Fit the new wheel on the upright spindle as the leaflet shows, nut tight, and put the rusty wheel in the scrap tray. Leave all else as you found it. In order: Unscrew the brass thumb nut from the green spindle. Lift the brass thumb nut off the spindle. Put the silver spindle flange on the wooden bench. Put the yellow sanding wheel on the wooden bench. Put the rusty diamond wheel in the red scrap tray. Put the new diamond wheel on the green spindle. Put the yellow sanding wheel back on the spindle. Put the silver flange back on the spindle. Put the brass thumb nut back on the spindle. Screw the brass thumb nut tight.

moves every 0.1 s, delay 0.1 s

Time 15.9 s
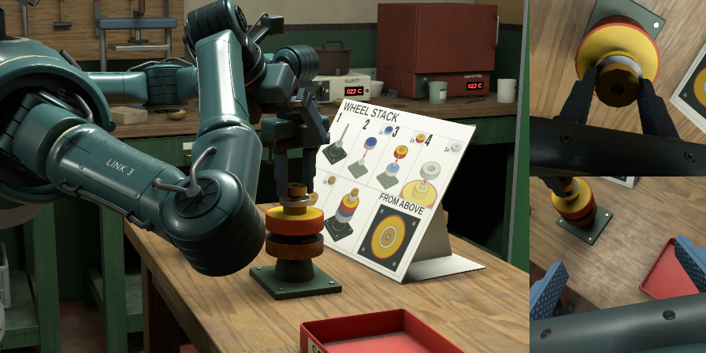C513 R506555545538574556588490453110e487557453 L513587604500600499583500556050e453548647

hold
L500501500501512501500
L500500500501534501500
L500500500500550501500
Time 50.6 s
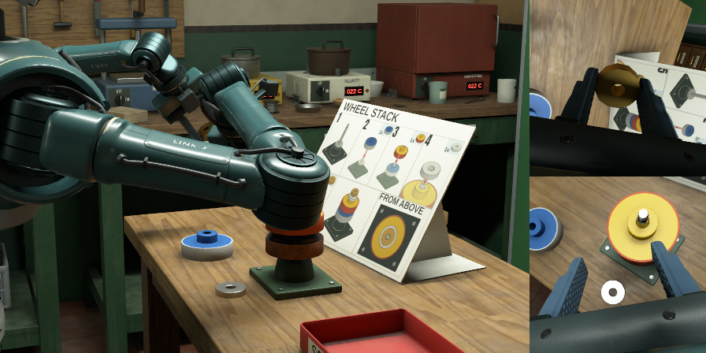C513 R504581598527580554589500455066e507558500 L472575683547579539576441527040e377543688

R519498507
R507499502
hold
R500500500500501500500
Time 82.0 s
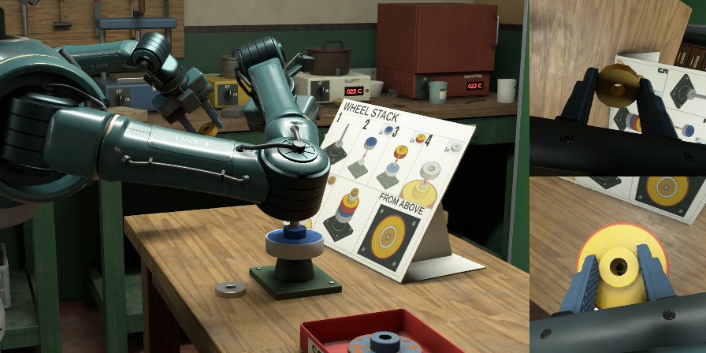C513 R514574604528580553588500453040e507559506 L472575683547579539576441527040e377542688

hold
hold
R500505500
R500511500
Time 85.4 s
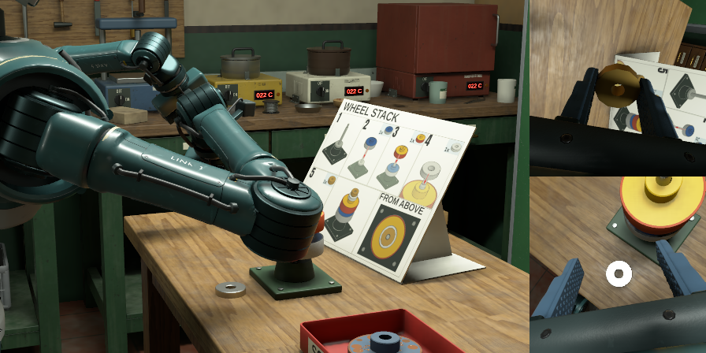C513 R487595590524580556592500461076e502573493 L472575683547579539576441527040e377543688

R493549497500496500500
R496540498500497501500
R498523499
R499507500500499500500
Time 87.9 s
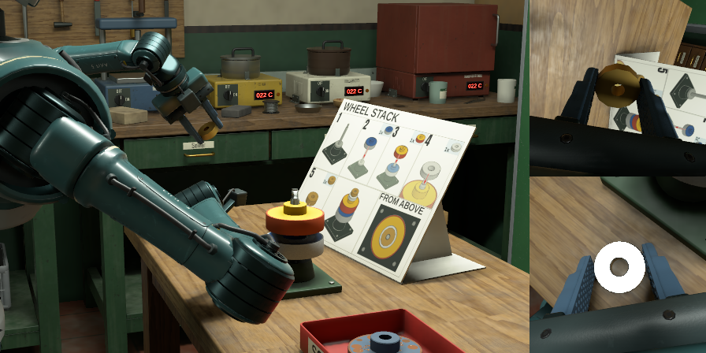C513 R485626593520580557594500466050e495585490 L472575683547579539576441527040e377543688

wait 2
R500483500500501500500
R500465499500502500500
R500452500500502500500
R500448500500502500500
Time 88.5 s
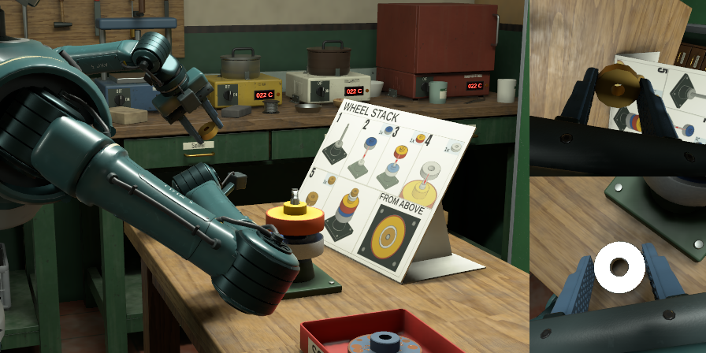C513 R485617593522580556593500464050e497583491 L472575683547579539576441527040e377543688

R499444500500503500500e516473515
R500445500e515471517
R506446503499503500500
R513450506500503500500
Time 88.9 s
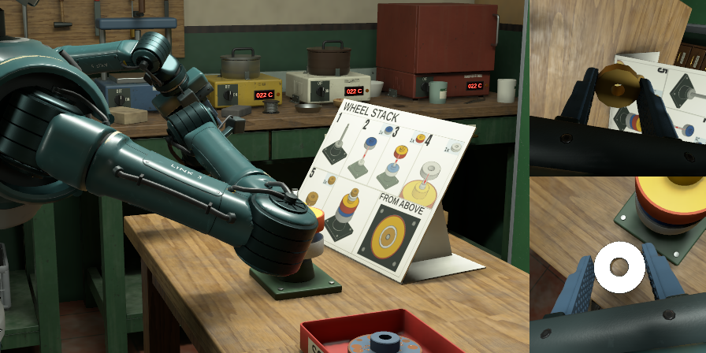C513 R486591593524580555592500460049e504570499 L472575683547579539576441527040e377543688

R527460511500504500500
R539473516500503500500
R547486519500503500500
R548496519501503500500
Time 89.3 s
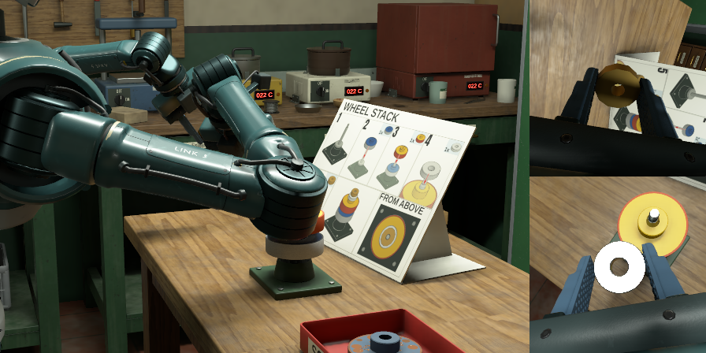C513 R501579600526580553590500456050e507563504 L472575683547579539576441527040e377543688

R539506515
R527512511501502499500
R513510505
hold
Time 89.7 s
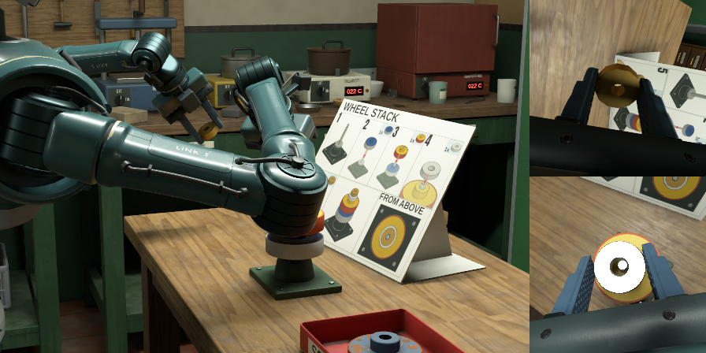C513 R513582604528580553588500453050e507563505 L472575683547579539576441527040e377543688

R500500500500500500500
R500500500
hold
R500501500
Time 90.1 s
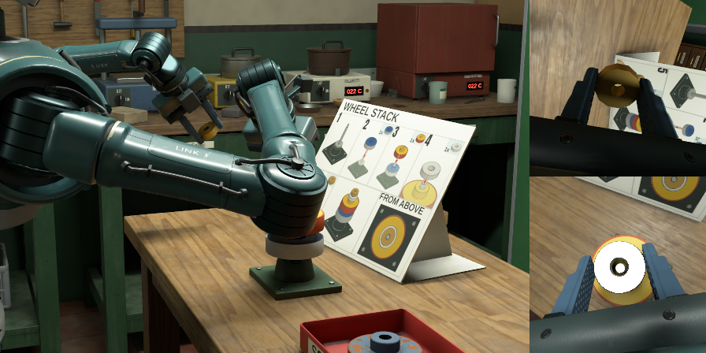C513 R514582605528580553588500453049e506564506 L472575683547579539576441527040e377543688

R499506500
R498512500
R499514500
R500514500
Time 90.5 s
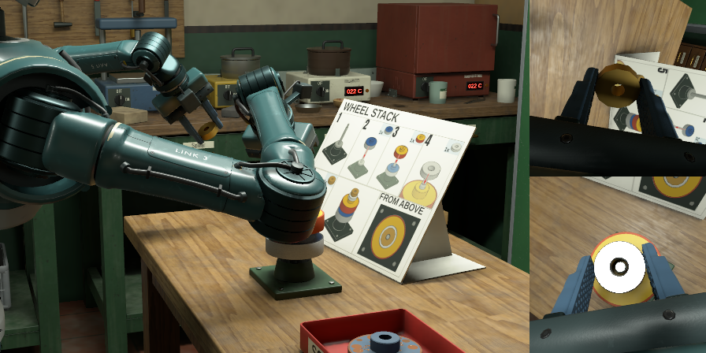C513 R513586605528580553588500453049e506565505 L472575683547579539576441527040e377543688

R500514500
R500514500
R500508500
hold
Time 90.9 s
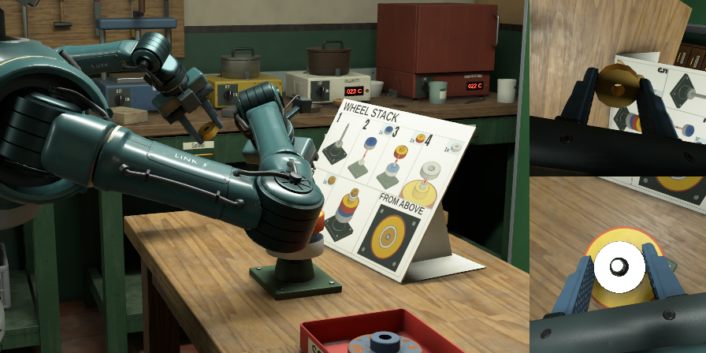C513 R513591605528580554589500453050e505568504 L472575683547579539576441527040e377543688

hold
R500502499
R500501499500500500527
hold
hold
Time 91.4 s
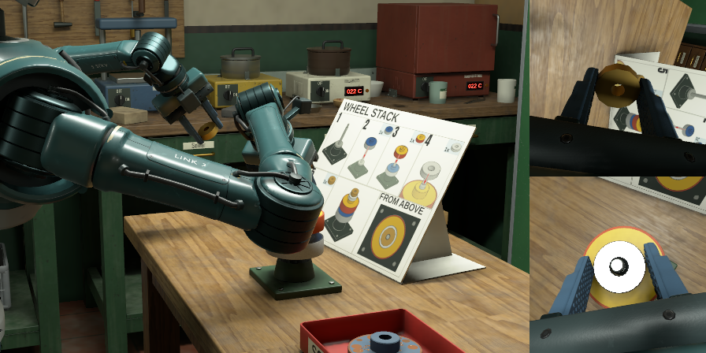C513 R513591605528580553589500453062e505568504 L472575683547579539576441527040e377543688

hold
hold
hold
R500497499
R498485493500503500500
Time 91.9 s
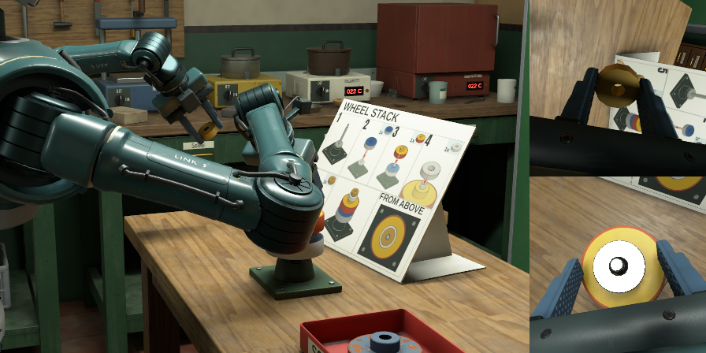C513 R513591604528580553589500453076e505568504 L472575683547579539576441527040e377543688

R497472483500507500500 L501500497
R501474468500510500500 L507500484498499502500
R508483455500512501500 L516501469495498505500
R514493447500512501500 L523501457493497508500e553494499
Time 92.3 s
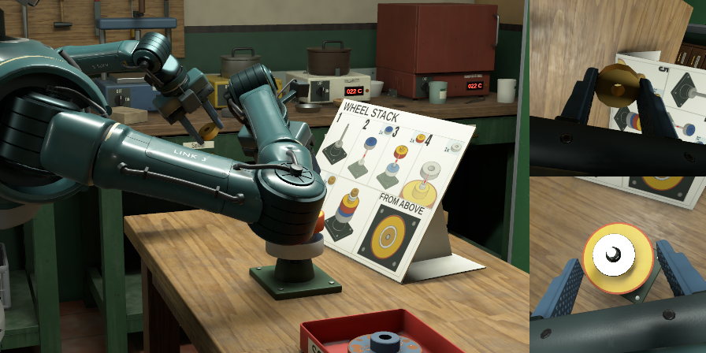C513 R513582597533579551584500446076e506565500 L473576680546580538576442528040e380543688

R516497446500511500500 L525501452492497509500e559491494
R517499445499511500500 L525501449492497509500e560492489
R516500446499511500500 L526501448491497508500e560494483
R514500454500509500500 L526501449491497508500e556495479
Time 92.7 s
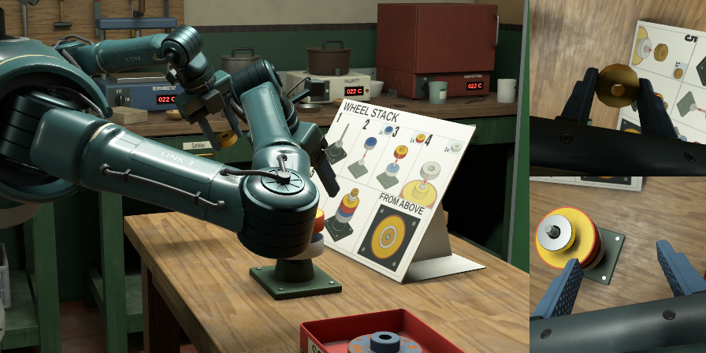C513 R520580572542580544572500431076e500562475 L484576658533590529582458539040e410539684

R511499464500507500500 L526501449491497508500e552496476
R506500479 L525501449492497509500e551497471
L526501449492497509500e549497467
L526501449491497508500
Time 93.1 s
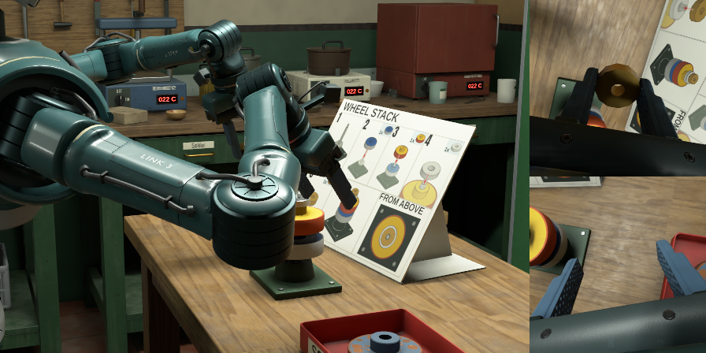C513 R524580559545580540567500425076e496560466 L496577636519596519584474547040e432538672

R500500501500501500500 L526501449491497508500
L525501449491497508500
R500500500 L525501450492497508500
L520504459493498506500
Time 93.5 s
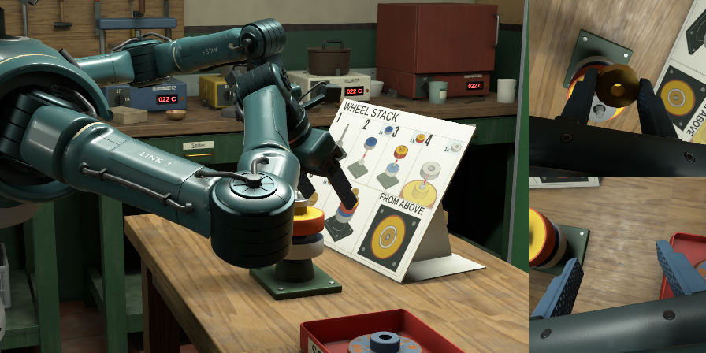C513 R524580559545580540566500425076e496560467 L506577618508599508584489553040e445538659

L515508471495498504500
L508514485497499502500
L503516494
L501511499
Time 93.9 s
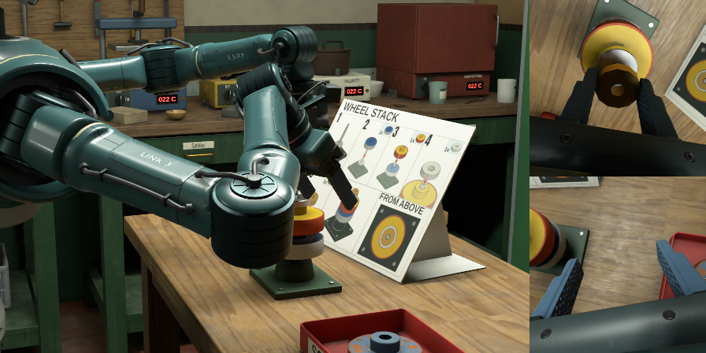C513 R524580559545580540566500425076e496560467 L512582604500600500583500555040e453541647

hold
L500500500
hold
hold
hold
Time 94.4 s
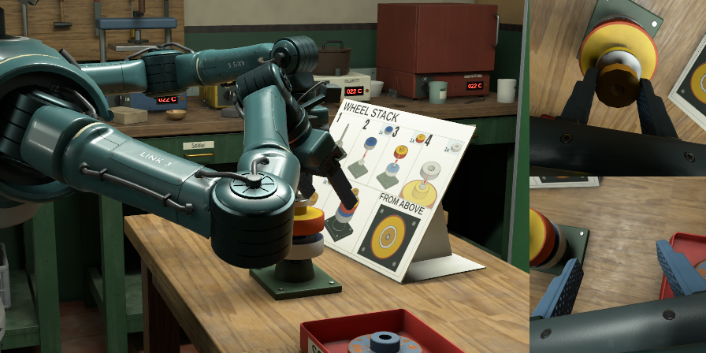C513 R524580559545580540566500425076e496560467 L513584604500600500583500555040e453541647

L501500501
L501501501
L501503501
L500504500
L500505500
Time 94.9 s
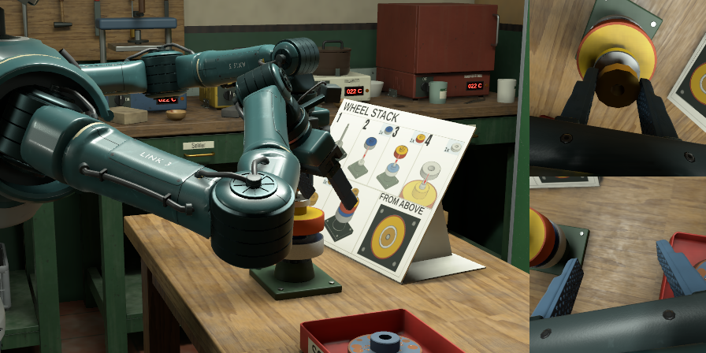C513 R524580559545580540566500425076e496560467 L513585604500600500583500555040e453542647

L500507500
hold
hold
hold
L501501500500523500500
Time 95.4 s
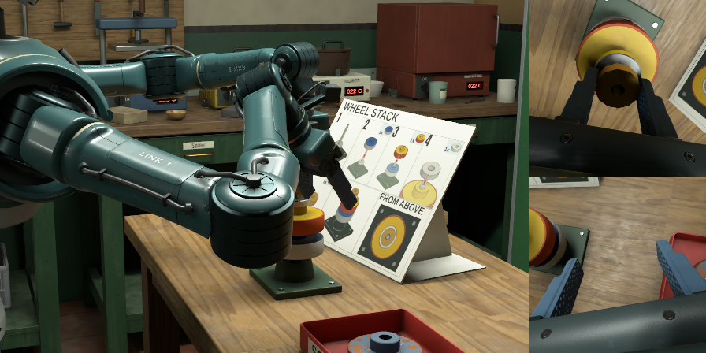C513 R524580559545580540566500425076e496560467 L513586604500600500583500555040e453542647

L501501500500545500500
L500501501500555500500
L500501501500556501500
L500501501501557501500
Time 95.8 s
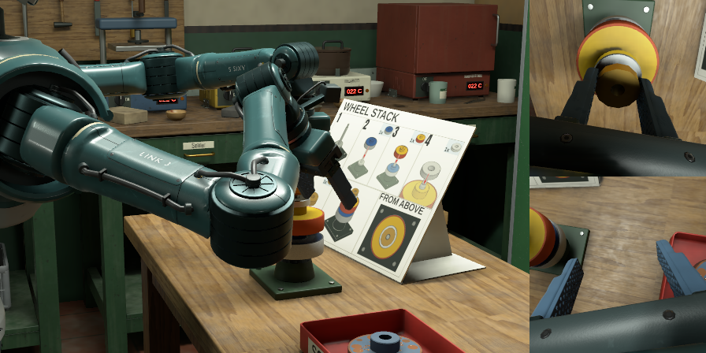C513 R524580559545580540566500425076e496560467 L513586604500600500600500507040e453542648

L501501501501557501500
L501501501501556501500
L500501501501556501500
L500501501501556501500
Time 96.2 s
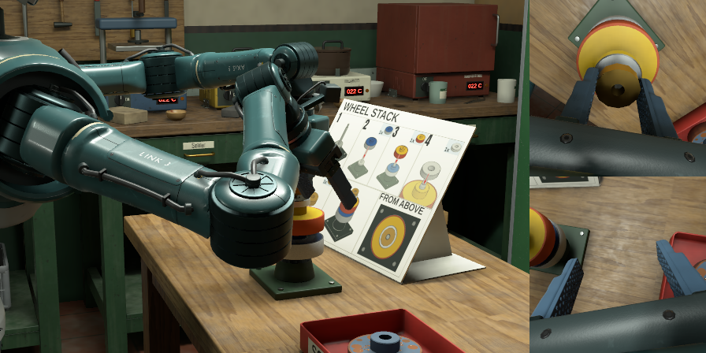C513 R524580559545580540566500425076e496560467 L513586604501600499565499424040e453542648

L500501501502556501500
L500501501502556501500
L500501501502556501500
L500501501502556501500
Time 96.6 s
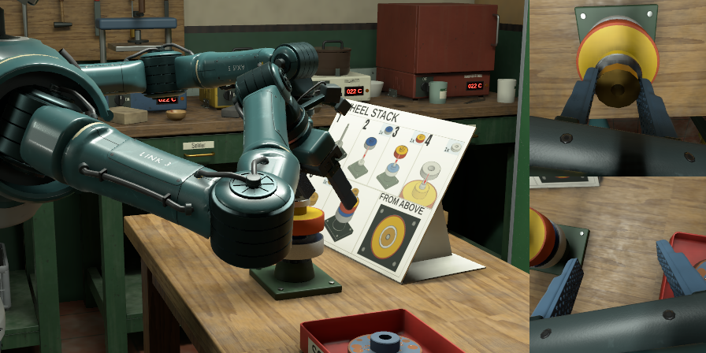C513 R524580559545580540566500425076e496560467 L513586604500600499489499401040e453541648

L500501501502557500500
L500501501502557500500
L500501501502557500500
L500501501502557500500
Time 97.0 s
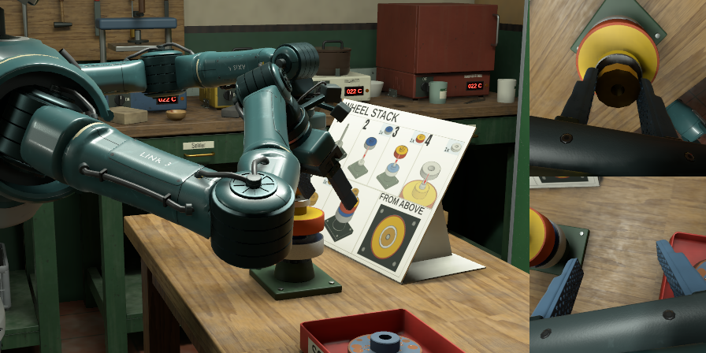C513 R524580559545580540566500425076e496560467 L513586604500600499419499441040e453541648

L500501501501556500500
L500500501501556500500
L500500501501557500500
L500500501501557500500
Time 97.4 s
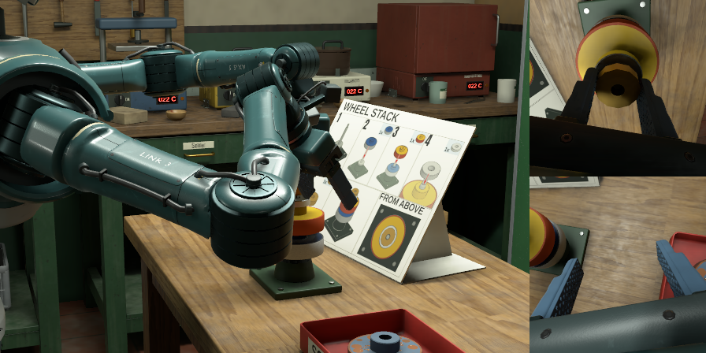C513 R524580559545580540566500425076e496560467 L513586604500600499400500508040e453541648

L500500501501556500500
L500500501501556500500
R500500500 L500500501501556500500
L500500501501557500500
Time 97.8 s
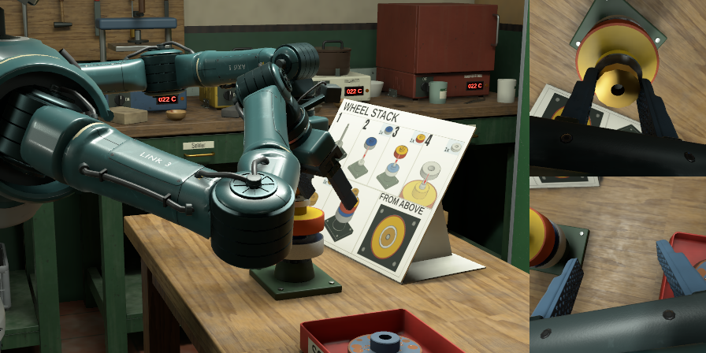C513 R524580559545580540566500425076e496560467 L513586604500600499438501578040e453541648

L500500501501557500500
L500500501501557500500
L500500501501553500500
L500500501501533500500
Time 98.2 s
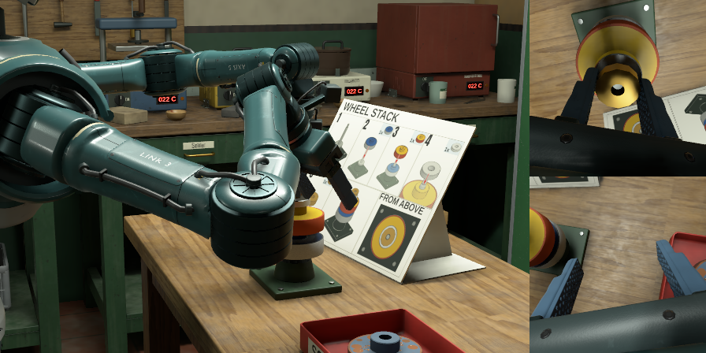C513 R524580559545580540566500425076e496560467 L513586604500600499516501599040e453540648

L500500501501513500500
hold
hold
L500500501501499500510
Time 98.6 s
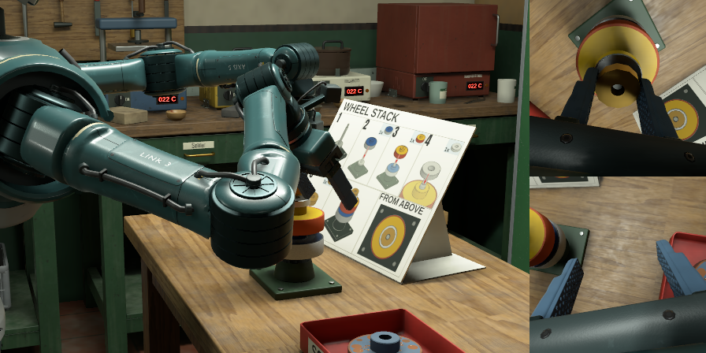C513 R524580559545580540566500425076e496560467 L513587604500600499545501589040e453540648

hold
hold
hold
L500500499501496500500
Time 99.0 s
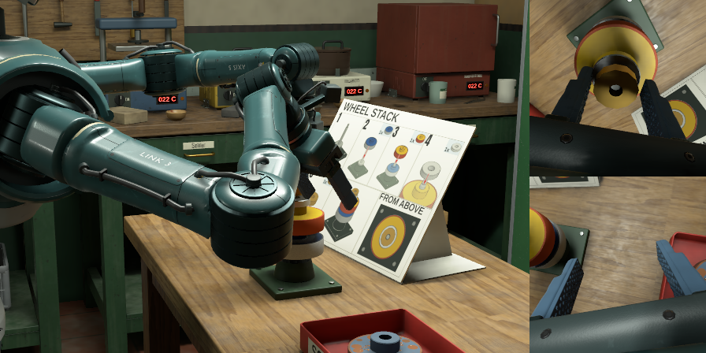C513 R524580559545580540566500425076e496560467 L513587605500600500544500590050e453540648

L500500500500478500500
L500500500500458499500
L500500500500447499500
L500500500500445499500
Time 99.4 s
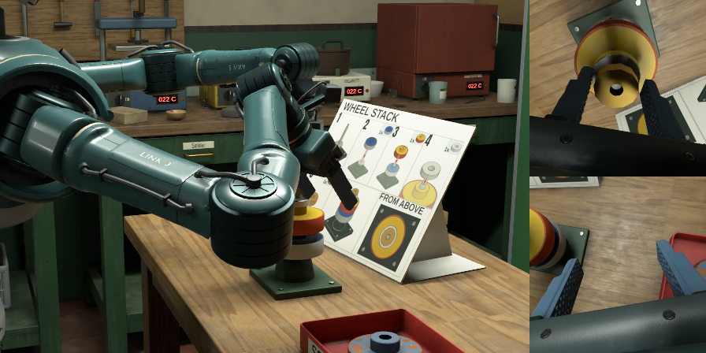C513 R524580559545580540566500425076e496560467 L513587604500600500505500600050e453540648

L500500500499445500500
L500500500499445499500
L500500500500444499500e500504500
L500500500500444500500
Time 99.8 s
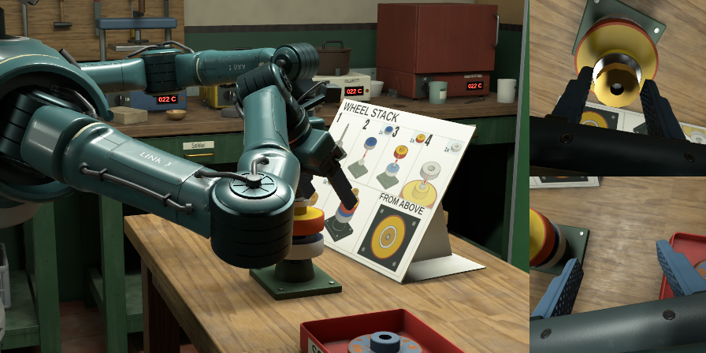C513 R524580559545580540566500425076e496560467 L513587604500600500439500580050e453540648

L500500500499445500500
L500500500500445499500
L500500500500445499500
L500500499500445499500
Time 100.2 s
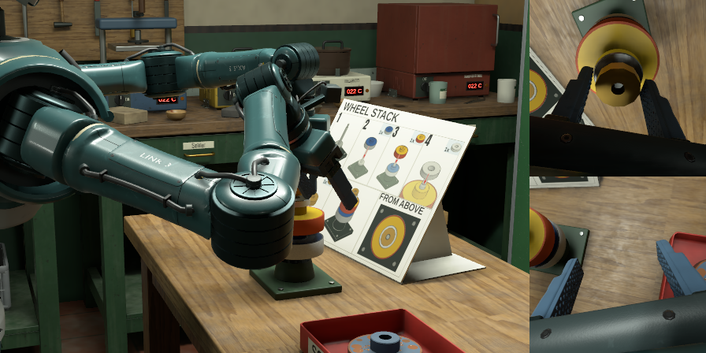C513 R524580559545580540566500425076e496560467 L513587605500600500401500510050e453541648

L500500500500445499500
L500500500500445500500
L500500500499445500500
L500500500499445499500
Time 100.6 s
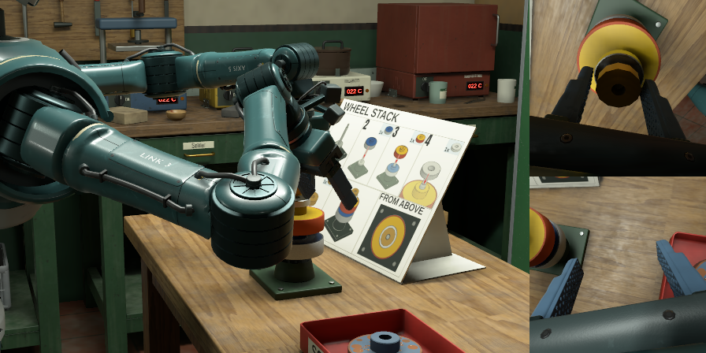C513 R524580559545580540566500425076e496560467 L513586604500600500430500428050e453542647

L500500500500445499500
L500500500500444499500
L500500500500445500500
L500500500500446500500
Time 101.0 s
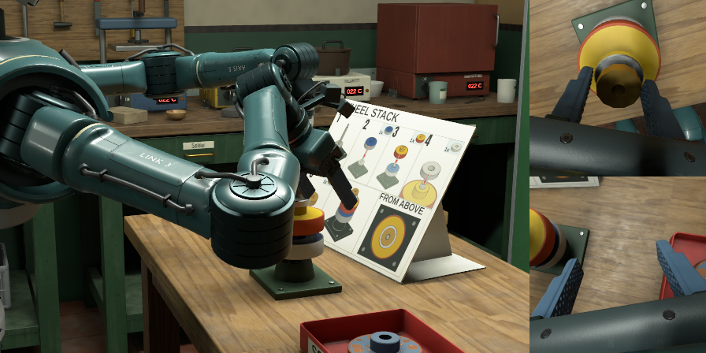C513 R524580559545580540566500425076e496560467 L513587604500600500494500400050e453542648

L500500500500445499500
L500500500500445499500
L500500500500445499500
L500500500500445500500
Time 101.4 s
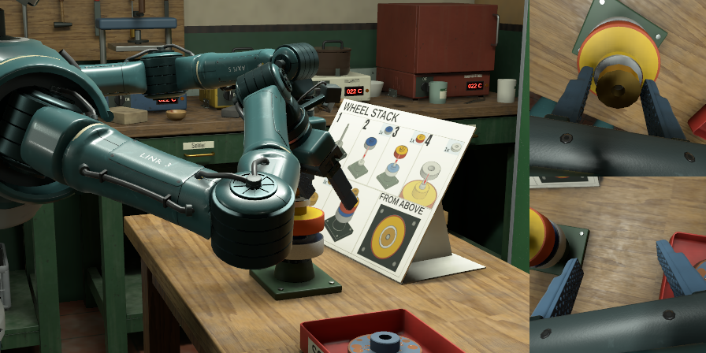C513 R524580559545580540566500425076e496560467 L513587604500600500567500426050e453542648

L500500500500445500500
L500500500499449499500
L500500500500468499500
L500500500500487500500
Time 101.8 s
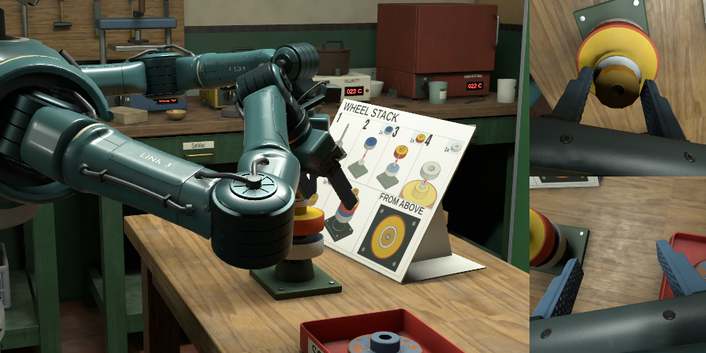C513 R524580559545580540566500425076e496560467 L513587604500600500600500502050e453542648

hold
L500500500500500500460
L500500500500501500460
L500500500500501500460
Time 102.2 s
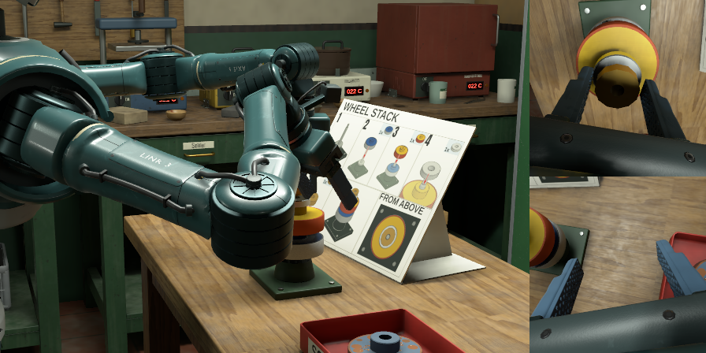C513 R524580559545580540566500425076e496560467 L513586604500600500600500507048e453542648

L500500500500500500460
hold
hold
L500500500500523500500
L500500500500545501500
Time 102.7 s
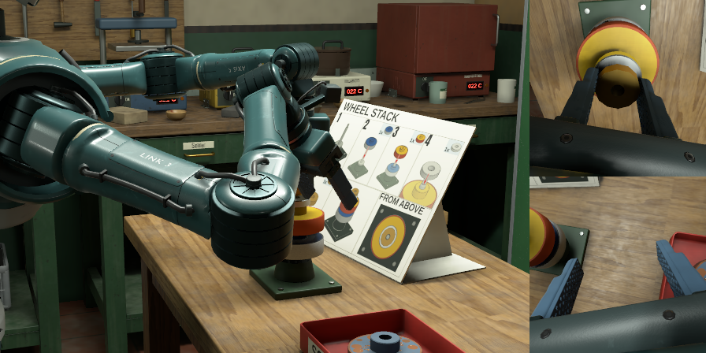C513 R524580559545580540566500425076e496560467 L513587604500600500600500504040e453542648

L500500500500555501500
L500500500500555501500
L500500500501554501500
L500500500501555501500
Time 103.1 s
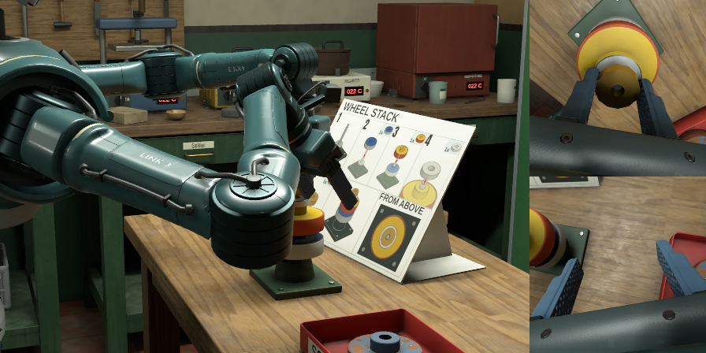C513 R524580559545580540566500425076e496560467 L513587604501600500573499432040e453542648

L500500500501555501500
L499500501501556501500
L499500501502556501500
L499500501502555501500
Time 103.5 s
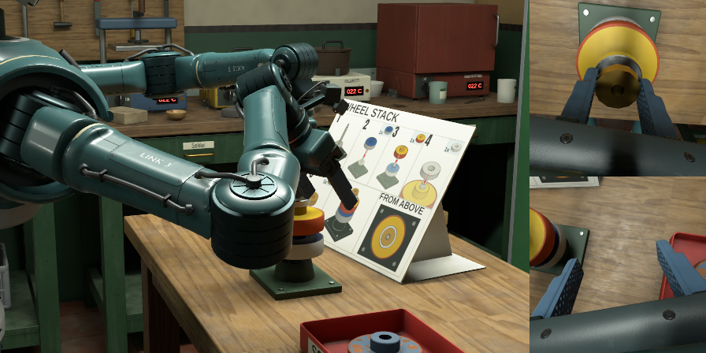C513 R524580559545580540566500425076e496560467 L513587604501600499501499400040e453542648

L499500501502555501500
L500500501502555501500
L500500501502555500500
L500500501502555500500
